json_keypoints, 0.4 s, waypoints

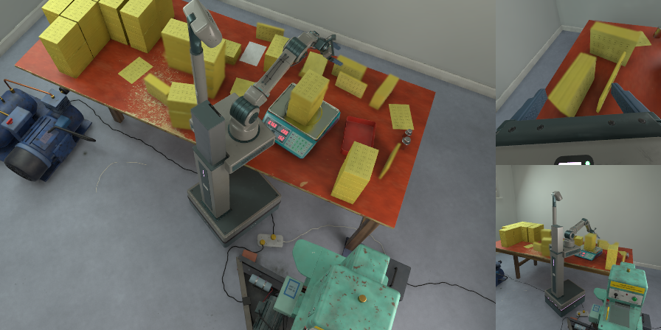R 827 76 202, 64 -50 -58, -62 -78 -1, 110. Base. Camera -645 -836 1940, 31 34 -89, 78 -62 3
{"arm": {"points": [750.4, 136.0, 271.1, 867.8, 126.7, 202.3, 787.0, 25.1, 200.7]}, "base": [0.0, 0.0, 0.000]}

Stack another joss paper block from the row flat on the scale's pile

{"arm": {"points": [758.0, 171.5, 248.1, 877.3, 164.4, 182.2, 799.1, 60.5, 180.1]}, "base": [0.1, 0.0, 0.000]}
